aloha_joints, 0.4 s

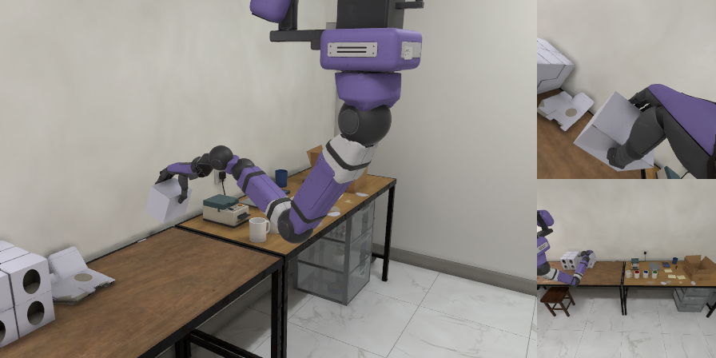R joints 16 28 96 -35 -57 21, 673 -58 349, 45 3 -89, 89 8 45, 81, tips 14 0 122, 21 99 120, 4 92 123, -12 93 119, -28 93 102. Torso joints 333. Base. Camera -370 952 788, 53 -81 -27, -84 -55 0
[0.274, 0.486, 1.680, -0.609, -0.992, 0.359, 0.87, 0.014, 0.000, 0.122, 0.021, 0.099, 0.120, 0.004, 0.092, 0.123, -0.012, 0.093, 0.119, -0.028, 0.093, 0.102, 0.333, 0.000, 0.000, 0.000]

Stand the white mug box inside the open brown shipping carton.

[0.275, 0.486, 1.679, -0.610, -0.992, 0.360, 0.71, 0.014, 0.014, 0.122, 0.021, 0.097, 0.120, 0.004, 0.088, 0.123, -0.012, 0.089, 0.120, -0.028, 0.093, 0.102, 0.333, 0.000, -0.131, 0.001]
